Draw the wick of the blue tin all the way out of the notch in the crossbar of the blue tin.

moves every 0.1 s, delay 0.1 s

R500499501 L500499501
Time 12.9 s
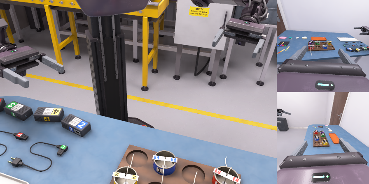C537 R442590386585517450453481414110e359510443 L574589419447520418416496554110e575583543

R504501499502502500500
R511505495506504499500
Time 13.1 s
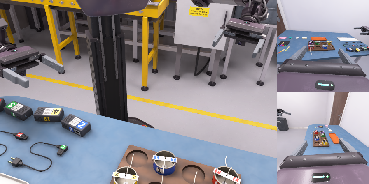C537 R443590386585517450453482414110e359510443 L574589419447520418416496554110e575583543

R519508492511506498500
R525509489514508498500
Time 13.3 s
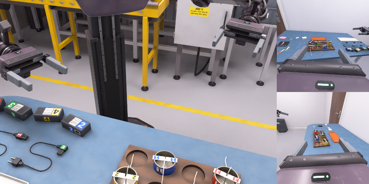C537 R446592384583519448450488415110e358512443 L574589419447520418416496554110e575583543

R527510488515509497500
R527511488515509497484
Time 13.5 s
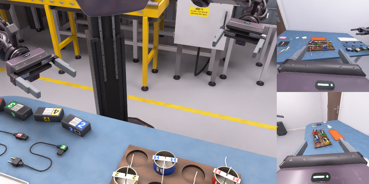C537 R452594382580524445444499417110e358515442 L574589419447520418416496554110e575583543

R527511488516509498500
R527511488516510498483
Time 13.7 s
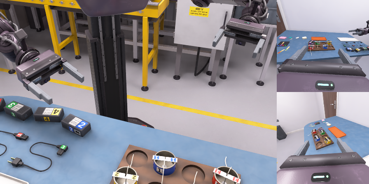C537 R458597379577529443438510422094e357521439 L574589419447520418416496554110e575583543

R527512488515510498500
R527511488515509498483
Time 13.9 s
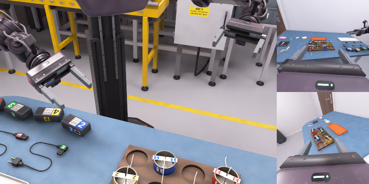C537 R465600376573534441433520429079e357528437 L574589419447520418416496554110e575583543

R527511488516509498500
R527511489516509498482
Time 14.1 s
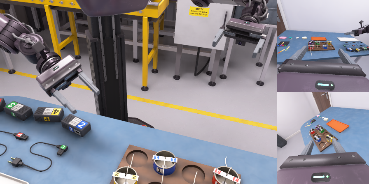C537 R471602373569540440429530437063e358536434 L574589419447520418416496554110e575583543

R527511489516509497500
R527511489515509497483
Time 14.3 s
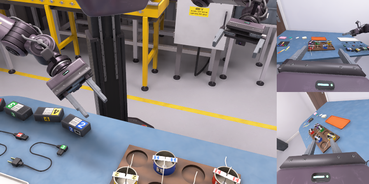C537 R477605370566546441425538446047e360544430 L574589419447520418416496554110e575583543

R527511489515509498500
R527511489516509498483
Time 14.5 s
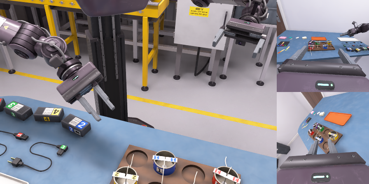C537 R484608367563552442422546457033e365552426 L574589419447520418416496554110e575583543

R528511489516510498500
R528511490516510498500
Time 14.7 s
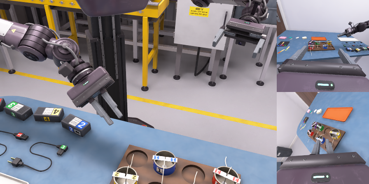C537 R490611364560558445421552468017e371560421 L574589419447520418416496554110e575583543

R527512490516509497500
R527511490515509497500
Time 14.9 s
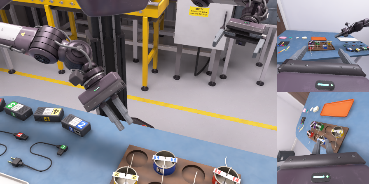C537 R497613362557563448420557481017e379567416 L574589419447520418416496554110e575583543

R525515491515509498500
R521520492514508498500
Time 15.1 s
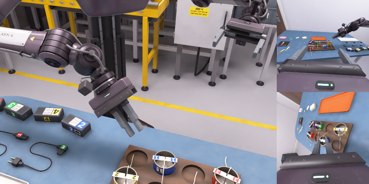C537 R503616359555568452420560494017e387571412 L574589419447520418416496554110e575583543

R515523493512507498500
R509524494509506498500
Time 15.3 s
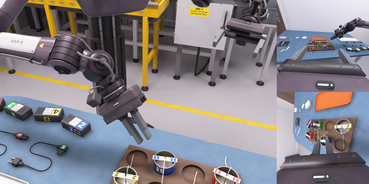C537 R507622357553572456421561505017e395575410 L574589419447520418416496554110e575583543

R505517497506503499500 L498499501
R501507500
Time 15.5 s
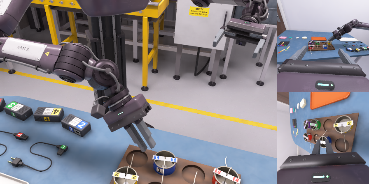C537 R509627356552575458422561512017e399578409 L574589419447520418416496554110e575583543

hold
hold
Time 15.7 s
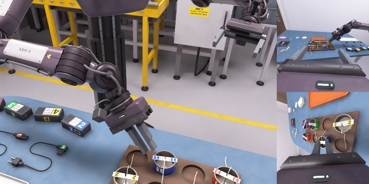C537 R510628356552575459422561513017e400578409 L574589419447520418416496554110e575583543

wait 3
R498498500
hold
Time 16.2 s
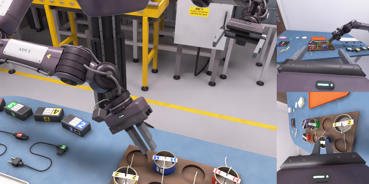C537 R510628356552575459422561513017e400578409 L574589419447520418416496554110e575583543

hold
R500501500
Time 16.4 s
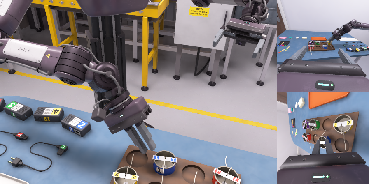C537 R509627356552575459422561513017e400578409 L574589419447520418416496554110e575583543

R504509493
R509517485500501500500
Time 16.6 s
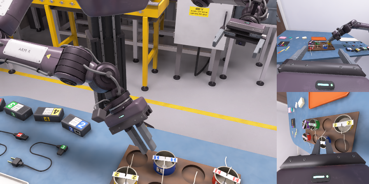C537 R510628355552575459422561513017e400578409 L574589419447520418416496554110e575583543

R512520483
R512519485
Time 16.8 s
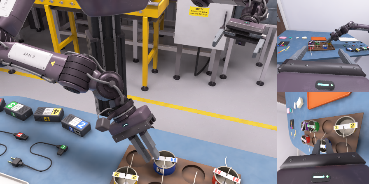C537 R512633351552575459422561514017e403579408 L574589419447520418416496554110e575583543

R511516489499500499500
R509513493
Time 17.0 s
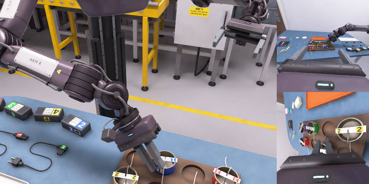C537 R515637348552575459422561514017e408580408 L574589419447520418416496554110e575583543

R505510496
R504506497
